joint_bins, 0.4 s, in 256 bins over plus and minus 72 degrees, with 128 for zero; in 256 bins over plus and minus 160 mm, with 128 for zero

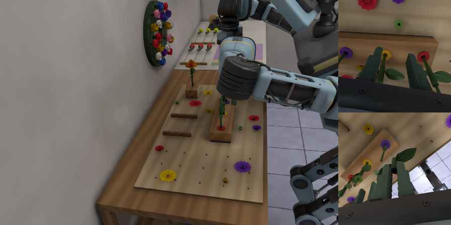R joints 139 33 -82 107 111 -103 -73, 445 -126 1054, 0 -1 -100, -50 -86 1, 10. L joints 140 19 -97 114 -77 82 -97, 407 25 947, 6 -1 -100, 17 99 0, 40. Torso joints 356. Base. Camera 332 1062 1545, 28 -80 -53, -96 -26 -10

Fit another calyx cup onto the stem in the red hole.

129 125 127 129 129 130 131 17 119 128 113 141 103 115 144 94 129 128 128 128
